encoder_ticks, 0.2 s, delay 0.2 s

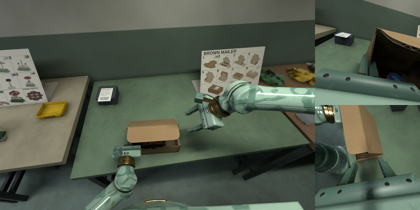R joints 84 58 -103 123 89 -51 -15, 396 -144 229, 19 50 -85, 97 2 24, 59. L joints -5 16 -45 96 -74 -55 115, 417 113 110, 100 2 -8, 2 -100 -1, 2. Torso joints 438. Base. Camera 112 -4 671, 65 -3 -76, -4 -100 0
3005,2713,880,3453,3059,1467,1883,59,1992,2229,1532,3136,1207,1421,3354,2,438,0,0,2048

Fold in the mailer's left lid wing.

3059,2435,873,3295,3296,1317,2035,71,1992,2228,1532,3137,1211,1422,3348,0,438,0,0,2048
